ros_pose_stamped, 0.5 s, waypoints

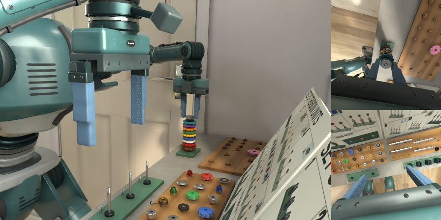R 379 -174 235, 0 0 -100, 0 -100 0, 110. L 291 393 136, -1 0 -100, 100 -2 -1, 33. Base. Camera 589 -485 326, -40 90 -19, 91 41 2
right_pose: {position: {x: 0.3786, y: -0.1736, z: 0.2350}, orientation: {x: -1.000, y: 0.000, z: 0.000, w: 0.000}}
right_gripper: {position: 0.1100}
left_pose: {position: {x: 0.2912, y: 0.3931, z: 0.1364}, orientation: {x: -0.713, y: -0.701, z: 0.004, w: 0.000}}
left_gripper: {position: 0.0328}
base: {forward: 0.0000, left: 0.0000, turn_left: 0.000}

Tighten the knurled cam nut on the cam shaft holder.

right_pose: {position: {x: 0.3786, y: -0.1736, z: 0.2349}, orientation: {x: -1.000, y: 0.000, z: 0.000, w: 0.000}}
left_pose: {position: {x: 0.2913, y: 0.3933, z: 0.1362}, orientation: {x: -0.228, y: -0.974, z: 0.004, w: 0.005}}
base: {forward: -0.0001, left: 0.0000, turn_left: 0.000}
